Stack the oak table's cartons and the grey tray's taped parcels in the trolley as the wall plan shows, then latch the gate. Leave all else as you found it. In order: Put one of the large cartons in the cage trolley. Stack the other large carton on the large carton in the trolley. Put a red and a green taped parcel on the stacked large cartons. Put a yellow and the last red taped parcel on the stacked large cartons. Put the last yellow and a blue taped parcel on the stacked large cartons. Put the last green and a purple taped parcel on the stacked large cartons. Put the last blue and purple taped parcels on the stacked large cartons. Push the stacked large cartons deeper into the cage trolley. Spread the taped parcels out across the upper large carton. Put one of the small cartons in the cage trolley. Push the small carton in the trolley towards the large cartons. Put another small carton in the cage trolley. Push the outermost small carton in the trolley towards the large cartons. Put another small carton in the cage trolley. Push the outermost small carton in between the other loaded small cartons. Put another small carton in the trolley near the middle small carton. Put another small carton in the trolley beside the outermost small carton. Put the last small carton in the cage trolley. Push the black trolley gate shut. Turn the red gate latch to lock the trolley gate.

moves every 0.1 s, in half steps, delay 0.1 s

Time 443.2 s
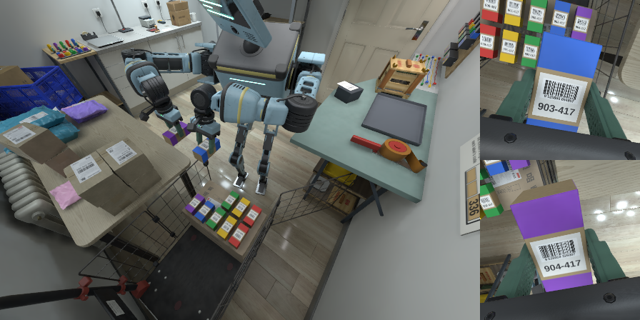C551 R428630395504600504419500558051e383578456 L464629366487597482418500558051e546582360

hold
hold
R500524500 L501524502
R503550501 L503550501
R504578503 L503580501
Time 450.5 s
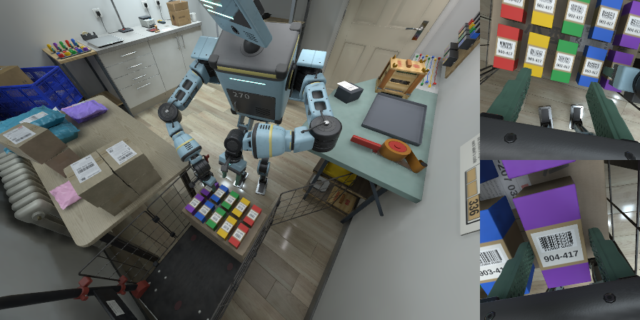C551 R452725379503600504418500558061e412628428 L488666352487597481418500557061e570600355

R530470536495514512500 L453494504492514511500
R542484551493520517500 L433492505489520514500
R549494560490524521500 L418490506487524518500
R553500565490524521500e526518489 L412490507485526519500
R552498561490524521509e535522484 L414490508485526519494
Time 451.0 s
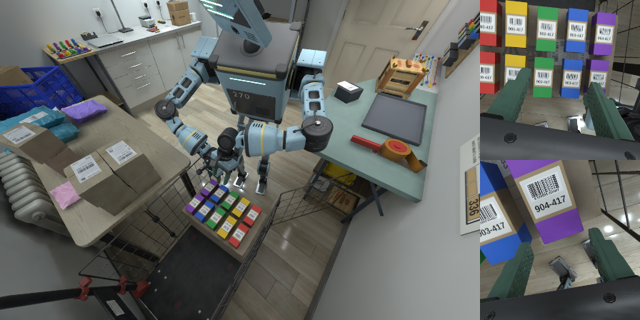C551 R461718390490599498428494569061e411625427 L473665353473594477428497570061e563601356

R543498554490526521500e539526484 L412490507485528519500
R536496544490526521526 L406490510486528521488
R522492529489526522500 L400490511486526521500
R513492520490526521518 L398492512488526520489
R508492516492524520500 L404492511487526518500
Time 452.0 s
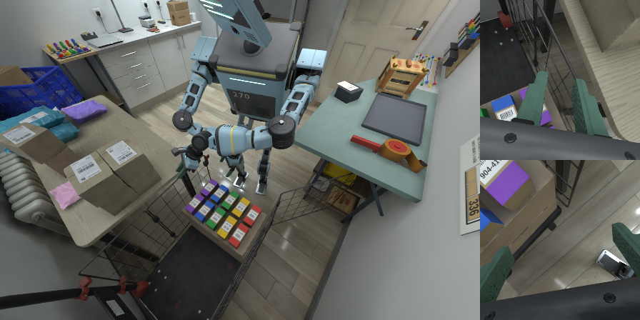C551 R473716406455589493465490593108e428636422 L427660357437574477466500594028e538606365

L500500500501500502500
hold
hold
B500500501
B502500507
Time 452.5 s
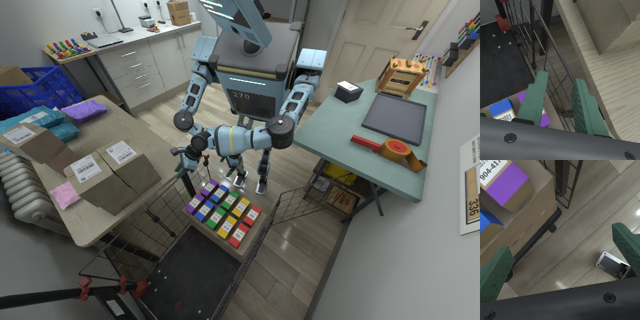C551 R473716406454588493466490594108e429636422 L427660357436573477467500594028e537607366

B505501518
B509502532
B513502545
B517503555
B519503563
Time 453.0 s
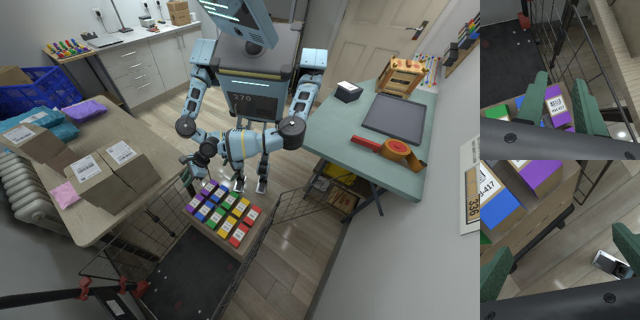C551 R480716396455588487456490589108e434636410 L440660343439573470456500590028e547607364

R500500500 B520504568
B521504573
B522504575
B521504573
B520504569
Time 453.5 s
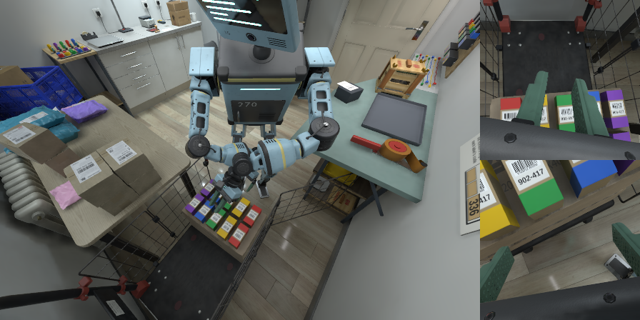C551 R502716375460588476434490574108e453636377 L477660313449573455434500575028e574607362

B518504563
B516503555
B513502545
B509501533
B505501520
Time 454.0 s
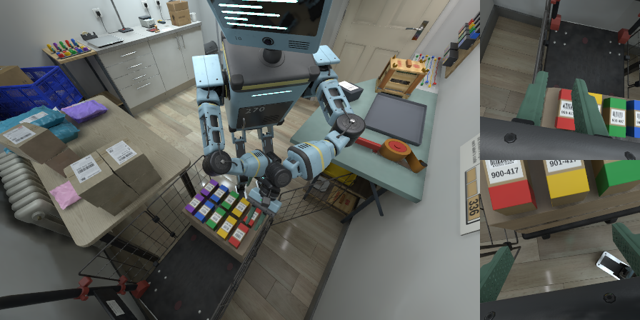C551 R523716364466588468419490558108e476636354 L512660297460573445419500559028e597607366

hold
hold
hold
hold
hold
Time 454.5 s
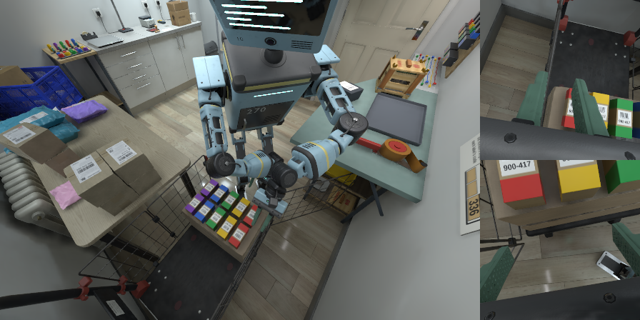C551 R525716363467588467418490557108e480636351 L515660297461573444418500557028e601607368

hold
R500498500 L500498500
Re498504496 Le504504498
Re498512492 L500498500e504508495
R499498498e496518488 Le508512494
Re497520486 Le507514492
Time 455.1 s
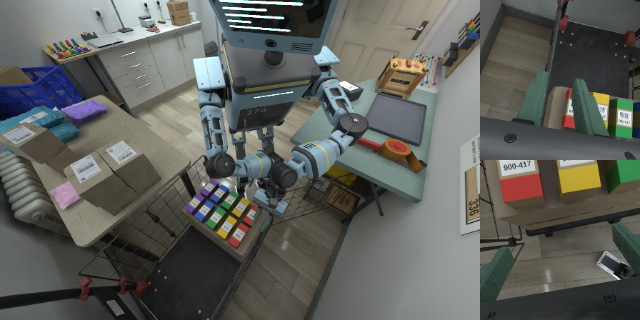C551 R525716363467589467418490556108e479637350 L515660297461573444418500557028e601608367

R502498499e497522486 Le507516492
Re498526487 Le507518492
Re498526487 Le507520492
Re498526487 Le507520492
R499500498e498524487 Le505518493
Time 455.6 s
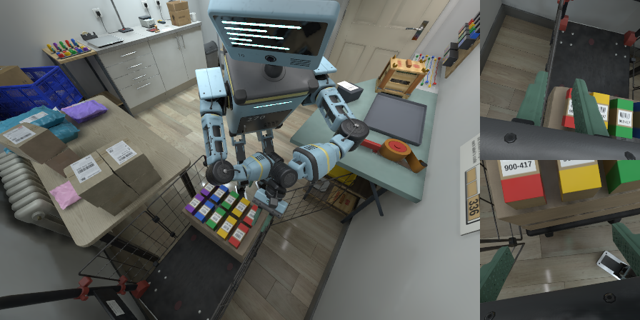C551 R525715363467589467418490556108e478644346 L516660297461573444418500557028e603612365

Re499522489 L500500500e504516494
Re500518491 Le503512496
R500502500e502514495 L500502500e503510496
Re501510497 Le501508497
hold
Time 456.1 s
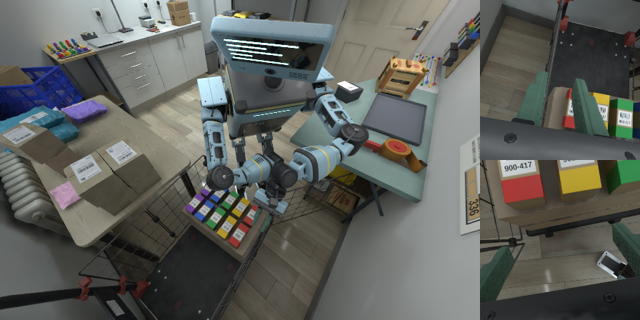C551 R525715363467588467418490556108e478649344 L515660297461573444418500557028e604616364

hold
hold
hold
R492520506496500502500 L502508499
R481542512494500505500 L502516499
R469564518492498506500 L502524499
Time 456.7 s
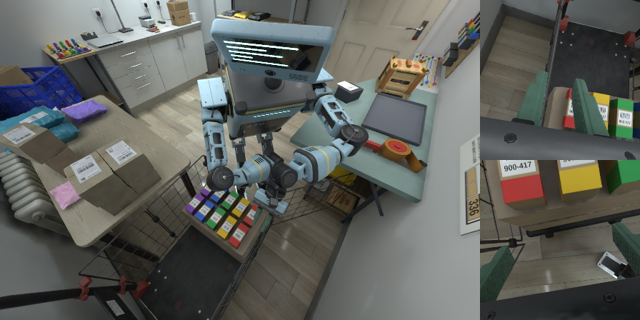C551 R523718364466587466418490557108e478653345 L516661297461573444418500557028e605618364

R462580522488498508500e504540525 L501526497
R458588524487498509500e508544529 L503528496
R458586524487498509500e507548535 L504528498
R458588524487498509500e494560546 L504530498
R458588524487500509500e478572563 L503530496
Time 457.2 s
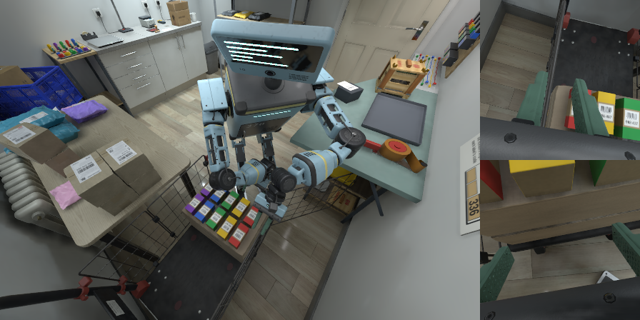C551 R514738369460581457418490557108e479662352 L516668296461573444418500557028e604621364

R459586525488500508500e467576575 L504530498
R459586525488498508500e465572581 L502528499
R456588525487496509500e470568587 L504530498
R459582521486498507500e475556587 L503530496500500500495
R462568506491498505500e476540571 L502536499
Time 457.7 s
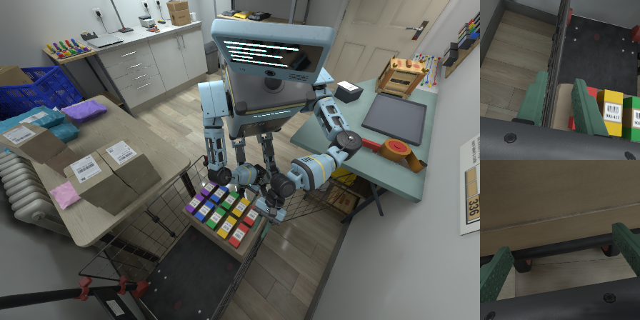C551 R503763376453571447419489557108e472682373 L517676295461573444418500557028e604626365

R469554491495498503500e483522545 L500542500500500500490
R476534483 L500540500
R485520483500500500500 L500532500
R494508488 L500516500
L500506500
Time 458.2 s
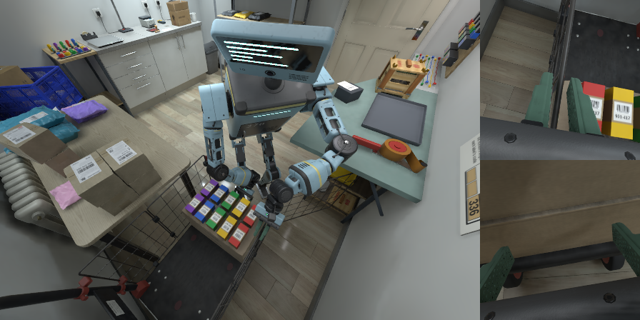C551 R495776374452566443419490557108e468688383 L517686295461573444418500557018e603631366

hold
R500500500 L500500500500500500482
hold
hold
hold
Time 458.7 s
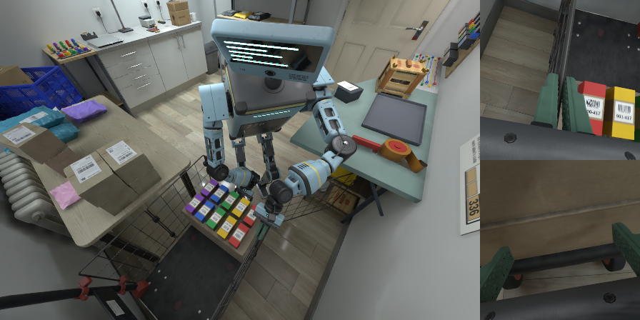C551 R495776373452567443419490557108e468688383 L517687295461573444418499557007e603632366

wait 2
R499500498
R497500495
R495500489 L497500504
R493500486 L494500505
R489500483 L489500510
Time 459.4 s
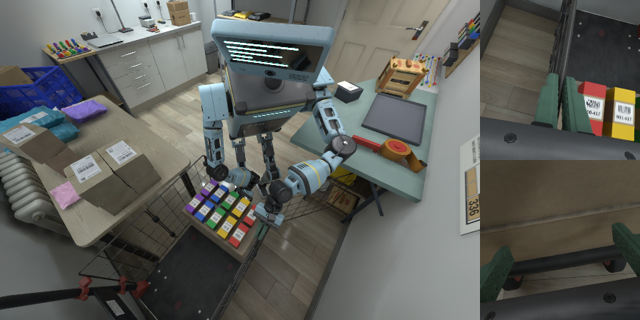C551 R494776372452567443419490557108e468687382 L517687295462573444417500556006e603632366

R486500482 L487500514
R481500476500500500500 L484500517
R476500465 L482500518
R469498457498500501500
R465498453
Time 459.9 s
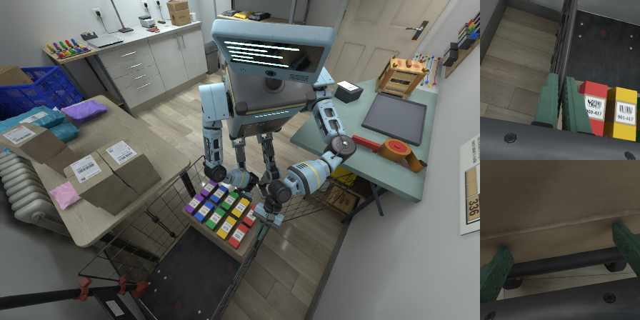C551 R493776369453570445418490556108e464686379 L517687295463573443417501556006e601632365

R464500451
R464500451495500503500e484486477 L486500525
R462498448495500503500
R460496444495500503500
R458498445
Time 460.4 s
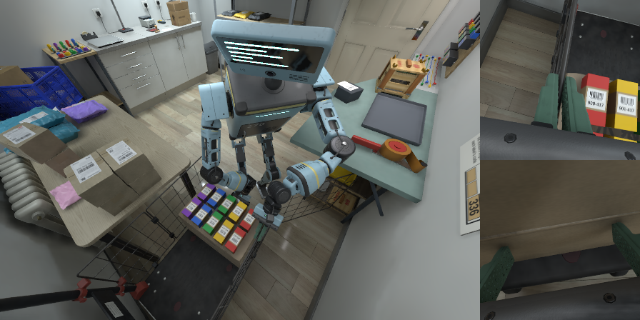C551 R489776364455572446418490556108e461684376 L517686294463573443417501556007e601632365

R459498447496500505500
R460498444
R459496442493500504500
R457496443493500504500
R457496443
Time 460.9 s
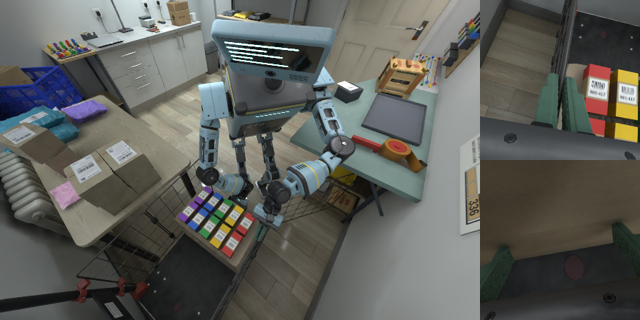C551 R484776357456573448417490555108e456681373 L516686294463573442417501556007e601632365

R459496442493500504500
R457496443e486482480
R457498443494502505500
R458496440494502505500
R457494443
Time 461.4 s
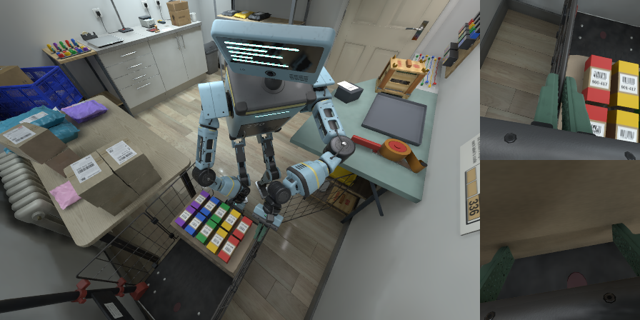C551 R480776350458574449417490554108e453678369 L516686294463572442417501556007e601632366

R457496443493502504500
R457496441
R457494441494502505500
R457494443494504505500
R457494443
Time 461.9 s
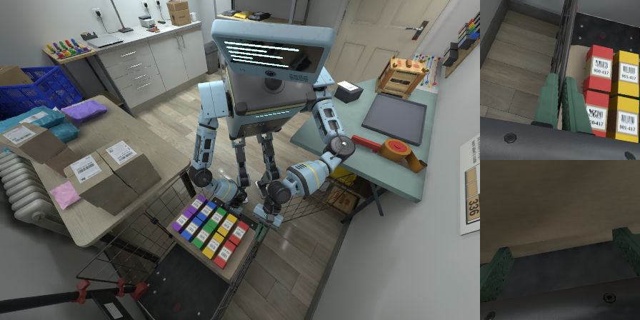C551 R475776343458576450417490555108e449675367 L516686294462572442417501555007e601632366

R456494444493504504500
R455494442
R457494441494502505500
R457494443494504505500e497486486
R456492444
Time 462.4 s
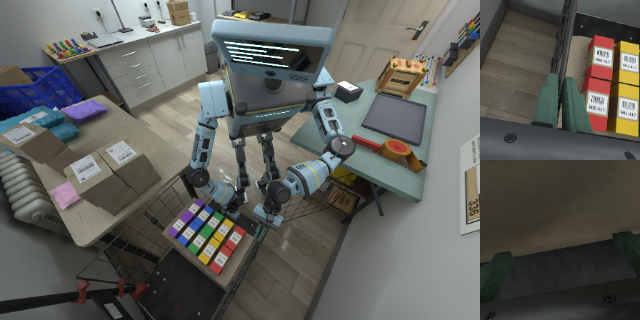C551 R471777336459577452417490555108e446673365 L516686294462572442417501555007e601632366

R455492442
R455492442493502504500
R456492444
R455492447494504505500
R458490449
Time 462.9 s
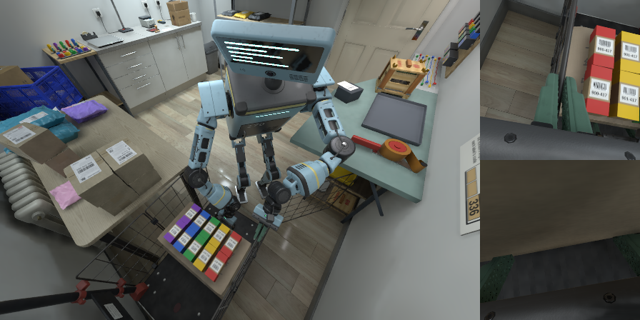C551 R466777329459578453417491556108e445670363 L516686293462572442417501555007e601632366

R461490455494502505500
R465490462494502505500
R480492479
hold
hold
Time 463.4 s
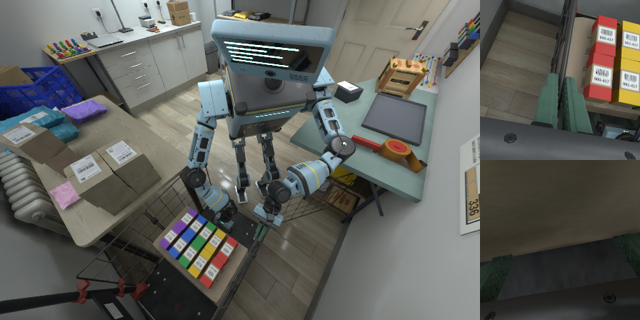C551 R462776323459578453418491556108e444669363 L517686294462572441417501555007e602632366

hold
R482494482
R480494479497502504500 L487500527
R474492471
R471492465
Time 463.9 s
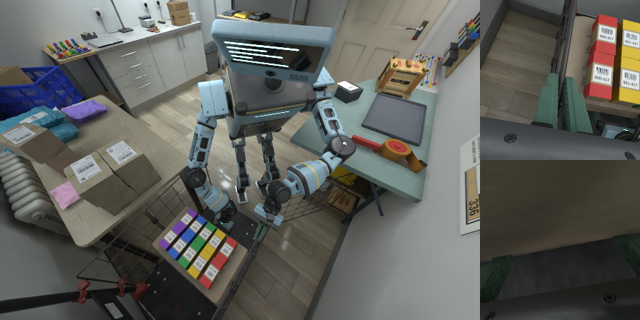C551 R461776322459578453418491556108e444669363 L517686294462572441417501555006e602632366

R467492463496500505500
R467492461
R467492461497502504500
R468490460e502490490
R467490461e502490490
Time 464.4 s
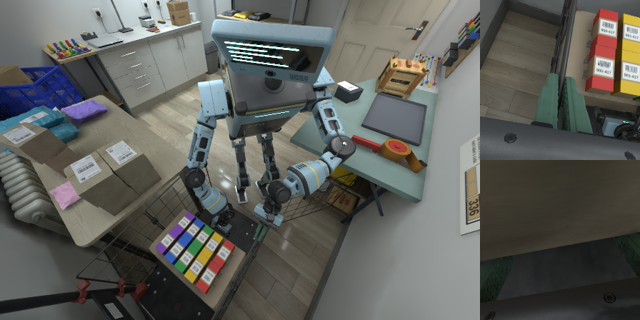C551 R459777318460580455417490556108e443668362 L517686294462572442417501555007e602632366

R466490459
R466490459496502505500
R468492465
R467490463496502505500
R473490469
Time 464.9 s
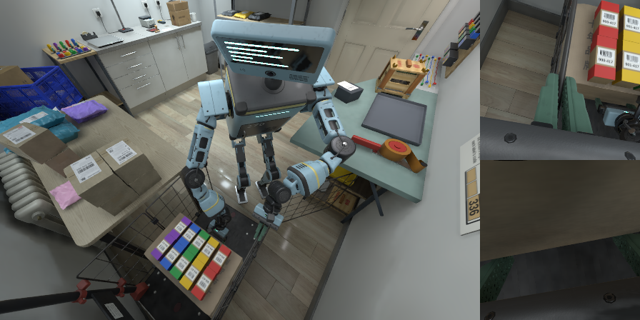C551 R455777313460580455417491556108e443667361 L517686294462572442417501555006e602632366

R471490465496502505500
R467492463496502505500
R467490463
R467490463497504504500
R467490461
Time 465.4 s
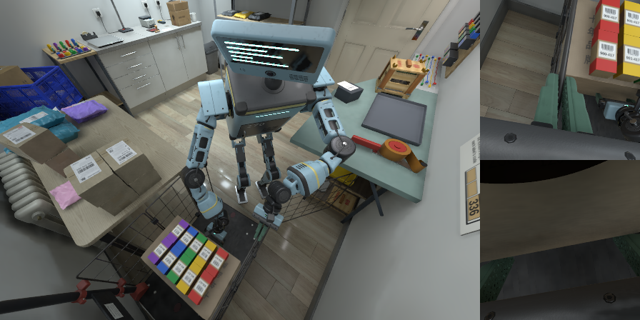C551 R452777309461581456417491555108e443667360 L517686294462572442417501555007e602632366

R464488460
R464490460
R461490459
R462490461496502505500
R461488459
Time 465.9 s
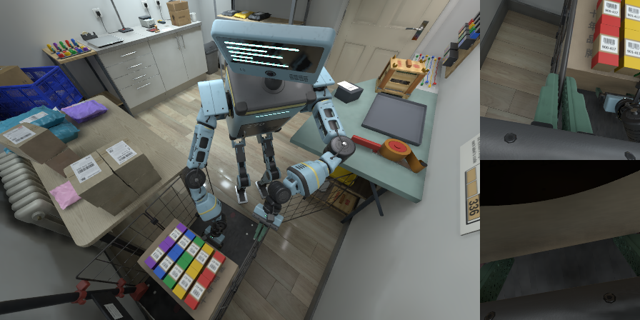C551 R450777304461582457418490556108e444667360 L517686294462572442417501555007e601632366

R461488459
R462488461496502505500
R465488462
R466488464
R466488464496502505500
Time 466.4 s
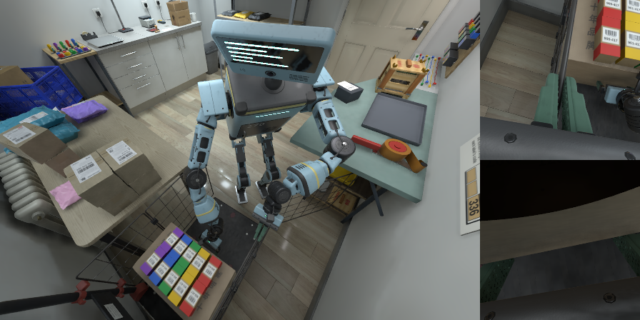C551 R446777299462582458417491556108e445667359 L517686294462572442417501555007e601632366

R464488465
R463488463
R464488465496502505500
R463488463
R464488465
